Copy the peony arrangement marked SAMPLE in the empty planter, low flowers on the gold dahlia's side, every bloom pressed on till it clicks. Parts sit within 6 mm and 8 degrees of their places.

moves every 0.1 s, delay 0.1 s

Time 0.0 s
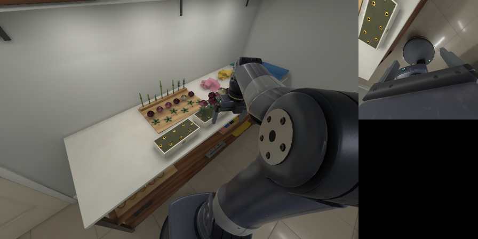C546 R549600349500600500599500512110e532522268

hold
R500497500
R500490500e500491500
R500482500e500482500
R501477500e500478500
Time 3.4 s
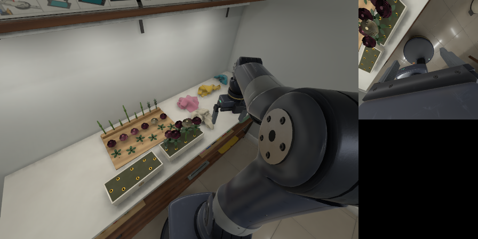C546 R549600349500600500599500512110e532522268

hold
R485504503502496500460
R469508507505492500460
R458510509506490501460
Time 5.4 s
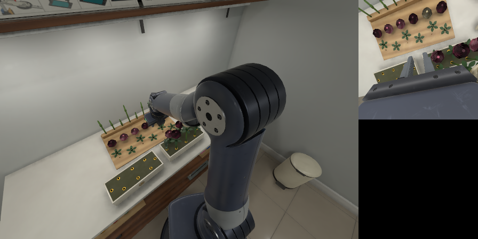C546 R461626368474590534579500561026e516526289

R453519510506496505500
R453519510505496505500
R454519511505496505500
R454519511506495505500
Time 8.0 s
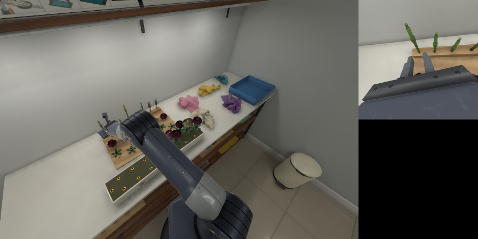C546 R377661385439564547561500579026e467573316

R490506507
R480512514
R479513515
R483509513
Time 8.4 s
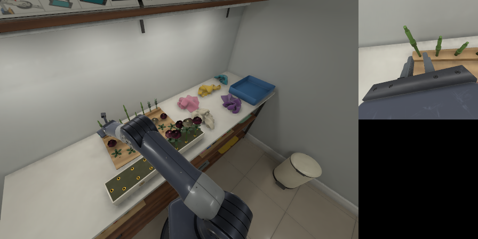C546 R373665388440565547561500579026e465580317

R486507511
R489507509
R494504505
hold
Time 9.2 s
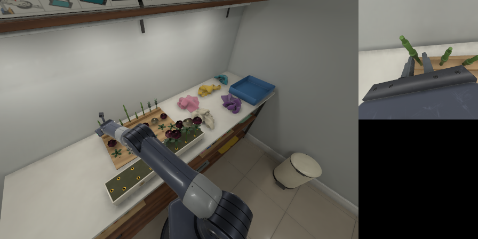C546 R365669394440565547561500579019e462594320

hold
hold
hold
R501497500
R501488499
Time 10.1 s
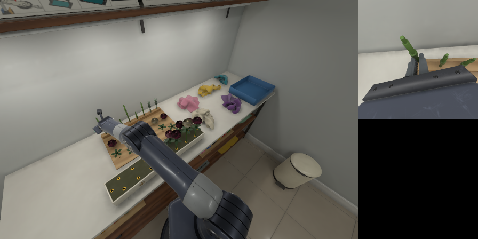C546 R365662393439564547561500579008e463589319

R513480480
R521483468500498500500
R526485459500498500500
R528489454500497500500
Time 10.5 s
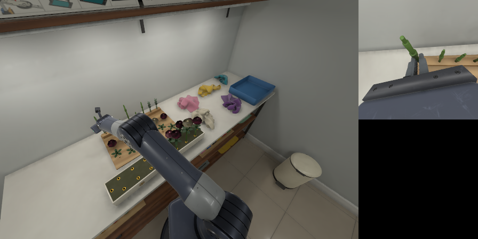C546 R369654388439564546560500580008e466574315

R528494454500497500500
R529497454500497501500
R528498453501496502500
R529499453500496501500
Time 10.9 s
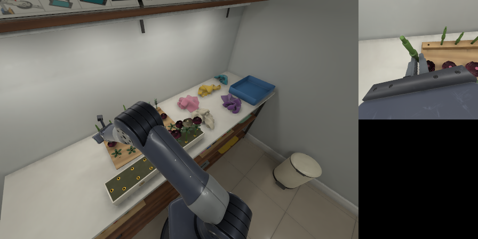C546 R383650366436563544556500583008e473556305

R529500453499496499500
R528501453499495498500
R529501452499495498500
R528500453499495499500
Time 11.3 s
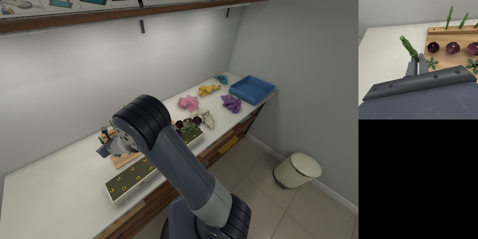C546 R395650346434564539551500586008e479546297

R528500454500495500500
R528502454500494500500
R527504456500494500500
R522505464500495500500
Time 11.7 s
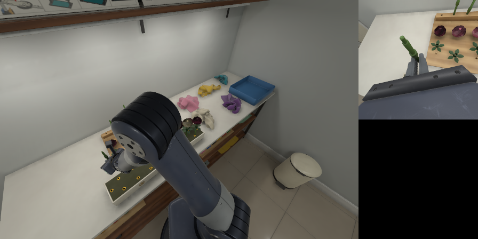C546 R406651328432564535545500589008e485539289

R515505475500496500500
R507504487
hold
R501500500
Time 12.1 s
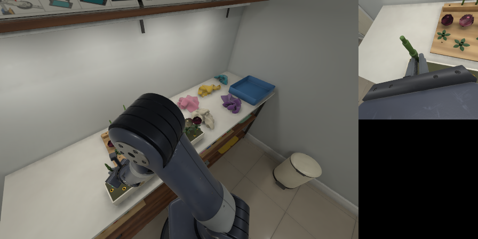C546 R414653315430564530539499592008e485537285

hold
R501500500
R500504501
R500509501
R501511501
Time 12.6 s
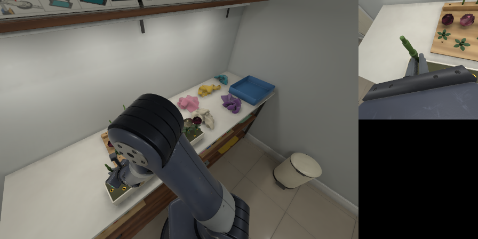C546 R414654314430564530539500592008e485537285

R501510500
R501511500
R500513500
R501515500
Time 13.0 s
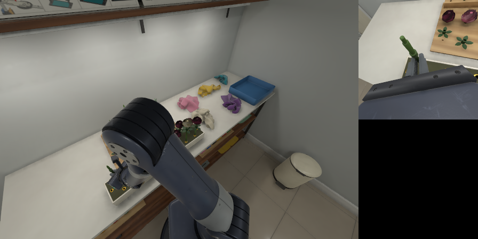C546 R414659315429564530539500592008e480541287

R502514500
R502508500
hold
hold
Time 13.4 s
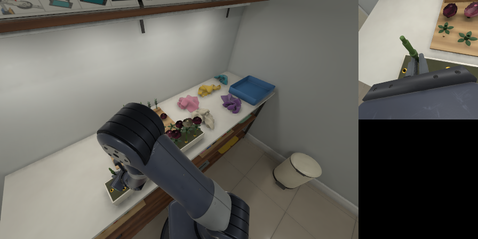C546 R414665315429564530539500592008e476545289

R501499500500500500519
hold
hold
hold
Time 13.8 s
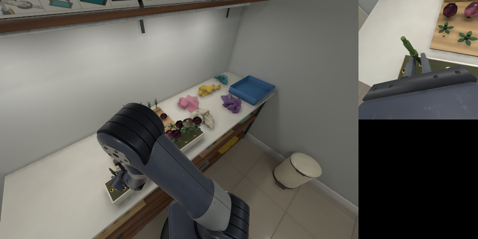C546 R414665315429564530539500592021e476545289

R503498499
R511492495
R520486492
R525485497500502500500
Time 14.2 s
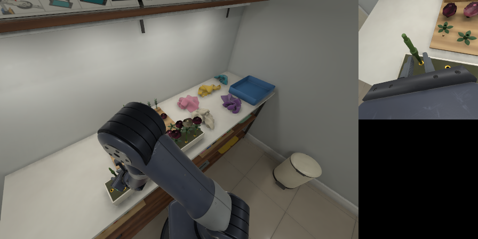C546 R416663314429564530539500592027e478544288

R526488507500504500500
R525493525500508500500
R522499541500511500500
R514502551500512500500
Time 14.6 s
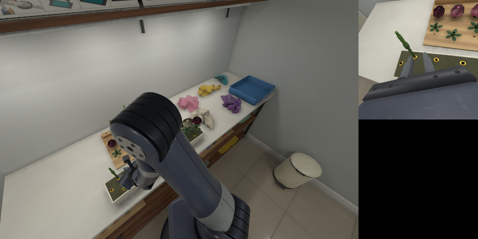C546 R426658318432564535545500589027e485538289

R506502555500512500500
R498501556500510500500
R492501555500509500500
R488501554500508500500
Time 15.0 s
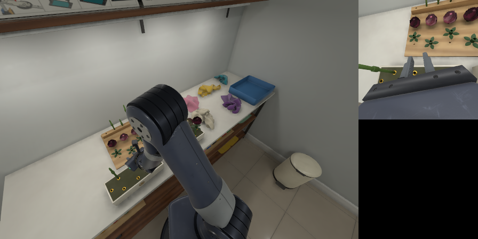C546 R429659341438564545559500581027e487541299

R486501552500507500500
R486501552500506500500
R486501553501506500500
R485501553501506500500
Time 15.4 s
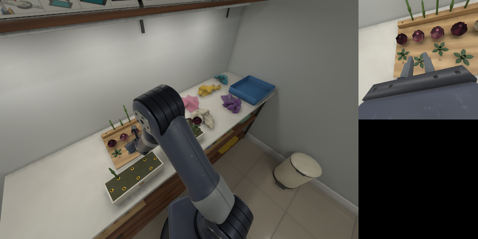C546 R424660362443565550566500575027e486547308

R485501552500505500500
R485501553500505500500
R486500551500504500500
R486500550500504501500
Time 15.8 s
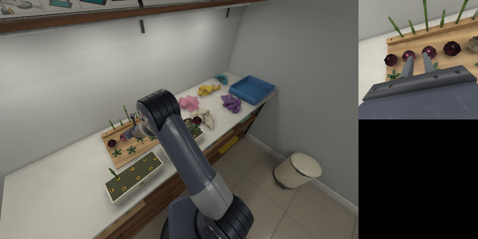C546 R417661385447565555572500569027e483556317

R486501548501503501500
R489501540501502500500
R493499529500502500500
R497498515
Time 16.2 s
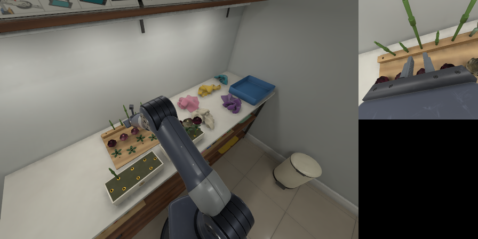C546 R410662408450565558576500565027e481568326

hold
hold
hold
hold
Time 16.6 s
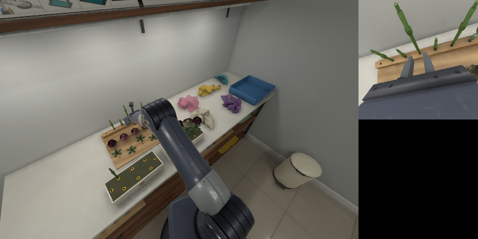C546 R409662412451565558577500564027e481571327

hold
R500499499
hold
hold
R501499499
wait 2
R494505508
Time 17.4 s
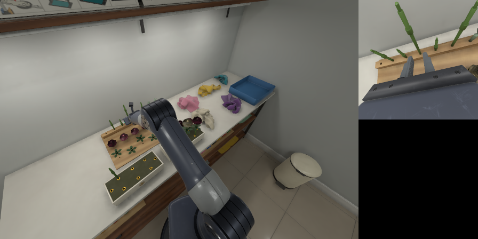C546 R408662412451565558577500564027e480571327

R488511516
R487512516
R490508513
R491506512
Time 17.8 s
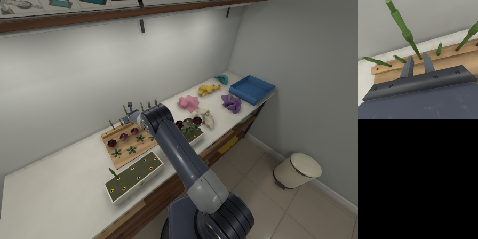C546 R403667418451565558577500564027e478579330

R492506510
R496503506
R499500501
hold
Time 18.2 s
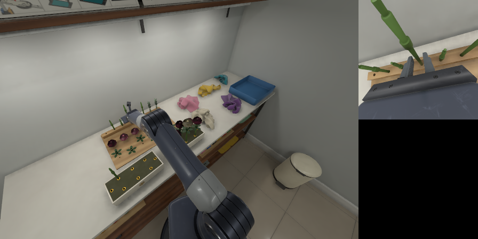C546 R400669422451565558577500564027e476587332

R501499499
hold
R501499499501500500473
hold
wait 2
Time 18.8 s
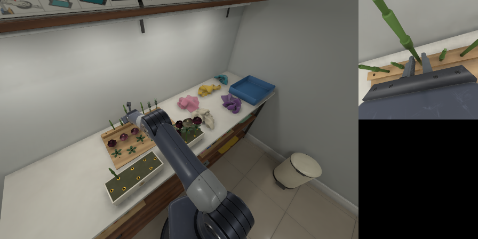C546 R400669422451564559577500564015e476587332

hold
hold
R501493500
R501484500
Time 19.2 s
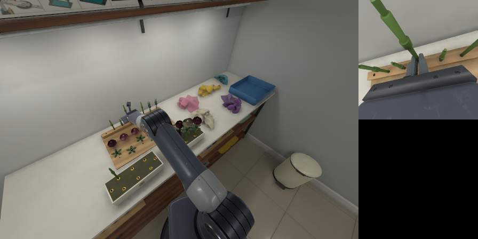C546 R400669422451564559577500564007e476587332

R501477499
R501474499
R503477495
R505479487
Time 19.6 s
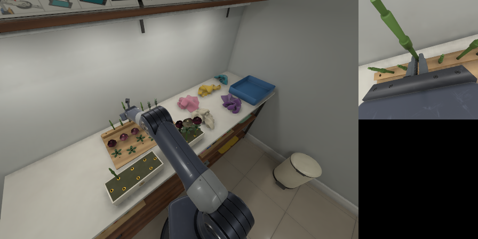C546 R400662422451564559577500564007e477581331

R508482476500499500500
R512483464499497500500
R514487455499497500500
R515491452500497500500
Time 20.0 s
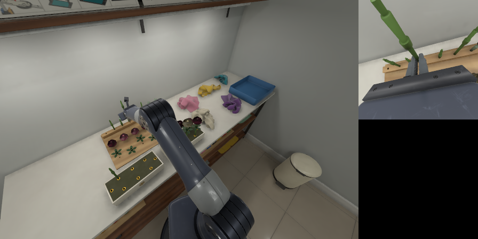C546 R404653412450564558575500566007e480568325

R515494450500496500500
R515496450501496501500
R515498449501496501500
R516500450499496500500
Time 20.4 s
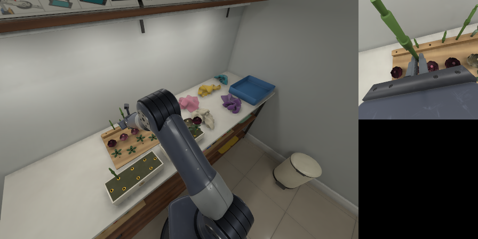C546 R410650391446563556572500569007e484554315

R516500450499496499500
R515500450499495499500
R515500449499495500500
R515500450500495500500
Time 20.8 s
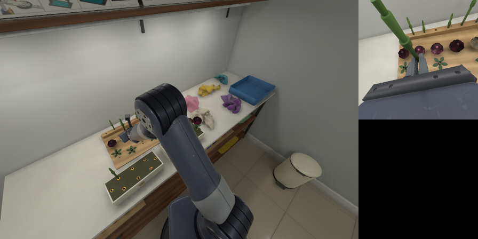C546 R417651370443564552567500574007e488544306

R515500451500494500500
R515500451500493500500
R515501451500493500500
R514503453499493500500
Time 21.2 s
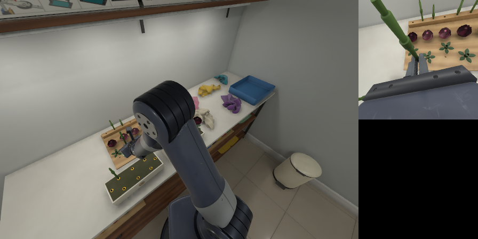C546 R422651351440564547562500579007e491538297

R512504458499494500500
R510505468500495500500
R506505481500497500500
R503502492
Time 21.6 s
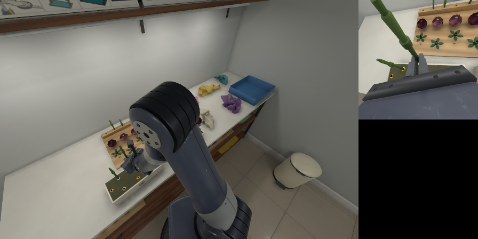C546 R428653330435564541553500585007e491535291

hold
hold
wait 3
R501500501
hold
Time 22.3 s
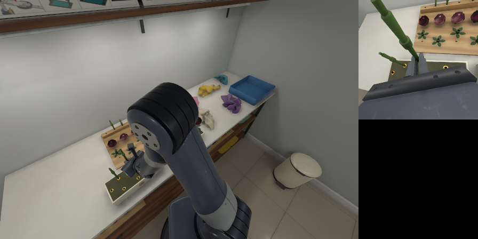C546 R429653328435564540553500585007e491535290

hold
hold
R501504500
R501509499
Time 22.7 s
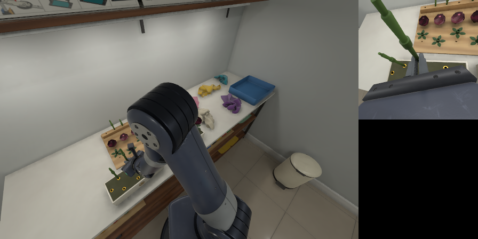C546 R429654329435564540553500585007e491535291

R501511499
R502510500
R501511500
R501513500
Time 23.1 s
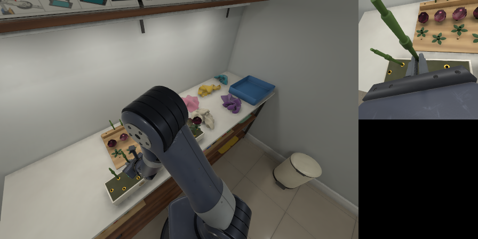C546 R429658329435564540553500585007e487539293

R501514500
R501513500
R501508500
hold
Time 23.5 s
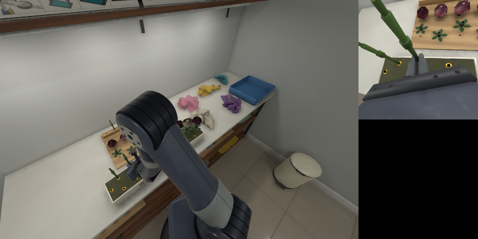C546 R429665329435564540553500585007e482543296

hold
R502499499500500500520
hold
hold
hold
